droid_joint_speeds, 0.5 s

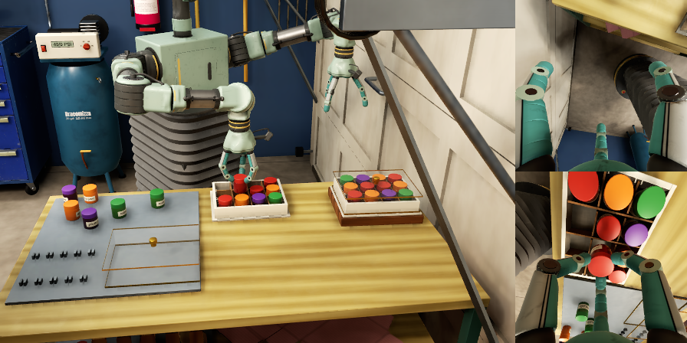R joints 96 29 -99 100 -117 100 -92, 500 -116 96, 0 0 -100, 67 -75 0, 34, tips 0 -25 146, 22 12 146, -22 12 146. L joints 115 51 -101 97 -114 119 -72, 490 307 234, 0 0 -100, 22 -98 0, 142, tips 0 82 147, 71 -41 147, -71 -41 147. Torso joints 287. Base. Camera 1550 -906 769, -69 56 -45, 63 78 0

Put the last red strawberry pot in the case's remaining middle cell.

[-0.10, 0.00, -0.03, -0.01, -0.06, -0.09, 0.05, 0.86, 0.000, 0.000, 0.000, 0.000, 0.000, 0.000, 0.000, 0.000, 0.000, 0.00, 0.00, 0.00, 0.00, 0.00, 0.00, 0.00, 0.00, 0.000, 0.000, 0.000, 0.000, 0.000, 0.000, 0.000, 0.000, 0.000, 0.000, 0.000, 0.000, 0.000]
